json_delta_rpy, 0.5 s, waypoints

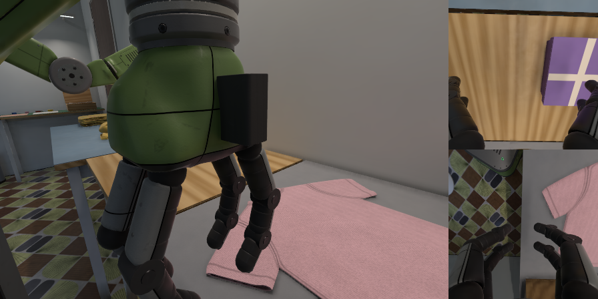R 460 -345 111, 0 0 -100, 86 52 0, 36, tips 18 -26 146, 18 26 147, -18 26 146, -18 -26 146. L 409 360 140, 0 0 -100, 89 46 0, 126, tips 18 99 128, 18 -101 130, -18 -99 131, -18 99 131. Base. Camera 454 -482 241, 17 94 -28, 98 -19 -4

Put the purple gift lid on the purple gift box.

{"right": {"position": {"x": -1.1, "y": -0.7, "z": 0.4}, "rotation": {"roll": 0.1, "pitch": -0.2, "yaw": -0.1}, "grip": 0.29, "thumb": {"thumb_x": 0.0, "thumb_y": 0.2, "thumb_z": 0.2}, "index": {"index_x": 0.0, "index_y": -0.7, "index_z": 0.1}, "middle": {"middle_x": 0.0, "middle_y": -0.6, "middle_z": 0.1}, "ring": {"ring_x": 0.0, "ring_y": 0.3, "ring_z": 0.3}}, "left": {"position": {"x": -1.3, "y": -0.2, "z": -0.7}, "rotation": {"roll": 0.0, "pitch": 0.1, "yaw": 0.0}, "thumb": {"thumb_x": 0.0, "thumb_y": -0.5, "thumb_z": 0.3}, "middle": {"middle_x": 0.0, "middle_y": -1.5, "middle_z": -1.3}, "ring": {"ring_x": 0.0, "ring_y": 0.7, "ring_z": -0.5}}}
